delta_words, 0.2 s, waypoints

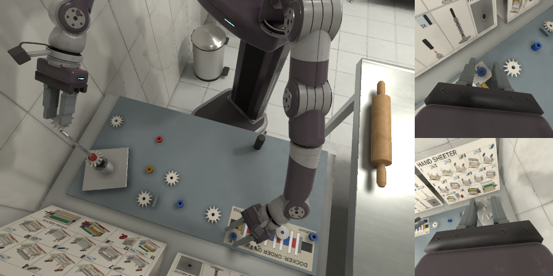R -348 490 285, -30 67 -67, -91 0 41, 33. L 85 790 41, -67 67 -32, -43 0 90, 39. Base. Camera 849, 1 91 42, 100 -1 0

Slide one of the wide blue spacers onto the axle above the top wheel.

R left 6 down 3 near 16 tipaway 0 close 2 L left 2 down 12 tipaway 0 B500501500
